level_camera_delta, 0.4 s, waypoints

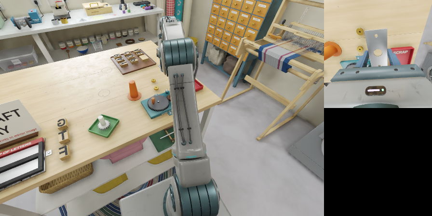R 28 460 745, 0 100 -1, 88 0 48, 55. Base. Head -23 47. Camera 568, 0 73 68, 100 0 0

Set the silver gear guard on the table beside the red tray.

R496561522501500500490 B500500500 E500499
